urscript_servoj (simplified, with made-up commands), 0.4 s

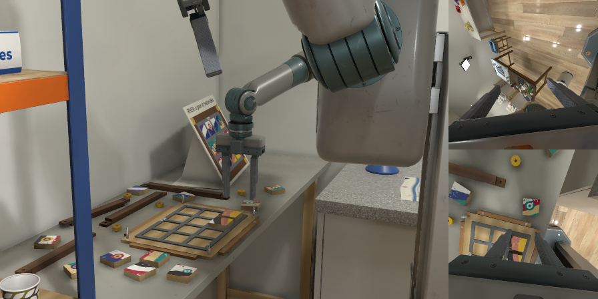R joints 60 79 -90 128 66 -70 -35, 383 -424 68, 0 1 -100, -100 4 0, 64. L joints 157 16 -134 132 150 -99 75, 272 260 519, -41 65 -64, -1 -70 -71, 128. Torso joints 875. Base. Camera 35 999 539, 26 -94 -23, -96 -27 1
right: servoj([1.0466, 1.3820, -1.5782, 2.2299, 1.1555, -1.2219, -0.6052])
right: rq_move(128)
left: servoj([2.7396, 0.2864, -2.3460, 2.3023, 2.6217, -1.7261, 1.3139])
left: rq_move(0)
set_torso([0.875])
set_base([0.000, 0.000, 0.0000])

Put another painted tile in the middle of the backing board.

right: servoj([0.9968, 1.5003, -1.5915, 2.1157, 1.1959, -1.0937, -0.8920])
left: servoj([2.7378, 0.2878, -2.3475, 2.3009, 2.6188, -1.7269, 1.3126])
set_base([0.000, 0.000, -0.0002])
